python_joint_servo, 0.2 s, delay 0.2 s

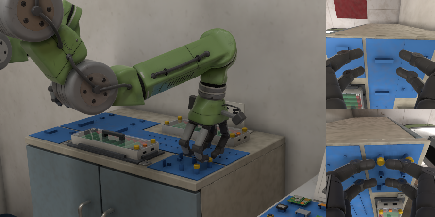R joints 18 -14 36 81 141 134 -64, 426 -265 20, 0 18 -98, -100 1 0, 15, tips 19 -15 131, 18 15 131, -18 14 131, -18 -15 130. L joints 8 -3 42 68 129 136 -60, 506 259 67, 0 0 -100, 100 -1 0, 59, tips 18 38 139, 18 -38 138, -18 -38 139, -18 37 138. Torso joints 808. Base. Camera -505 -939 427, 74 63 -24, 64 -77 -4
right.servo_j([0.314, -0.246, 0.633, 1.407, 2.455, 2.333, -1.124])
right.gripper.move(0.015)
right.move_thumb(0.019, -0.015, 0.131)
right.move_index(0.018, 0.015, 0.131)
right.move_middle(-0.018, 0.014, 0.131)
right.move_ring(-0.018, -0.015, 0.130)
left.servo_j([0.145, -0.047, 0.729, 1.185, 2.255, 2.372, -1.046])
left.gripper.move(0.059)
left.move_thumb(0.018, 0.038, 0.139)
left.move_index(0.018, -0.038, 0.138)
left.move_middle(-0.018, -0.038, 0.139)
left.move_ring(-0.018, 0.037, 0.138)
torso.move(0.808)
base.move(0.000, 0.000, 0.000)

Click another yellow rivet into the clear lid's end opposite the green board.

right.servo_j([0.314, -0.247, 0.631, 1.408, 2.457, 2.329, -1.123])
right.gripper.move(0.005)
right.move_thumb(0.019, -0.010, 0.131)
right.move_index(0.018, 0.010, 0.131)
right.move_middle(-0.018, 0.009, 0.131)
right.move_ring(-0.018, -0.010, 0.130)
left.gripper.move(0.060)
left.move_thumb(0.018, 0.037, 0.138)
left.move_index(0.018, -0.037, 0.138)
left.move_middle(-0.018, -0.037, 0.138)
left.move_ring(-0.018, 0.037, 0.139)
